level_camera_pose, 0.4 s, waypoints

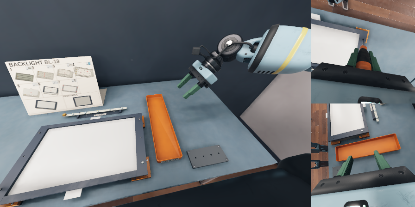R 119 276 360, -64 76 -11, -18 -1 98, 62. L -509 297 46, 0 100 1, -99 0 -15, 29. Base. Head -10 45. Camera 491, 0 70 71, 100 0 0
R530569340436576489482499598062 L373574261500600501401500485029 B500500500 E500500

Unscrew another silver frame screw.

L372575261500600501453500412000
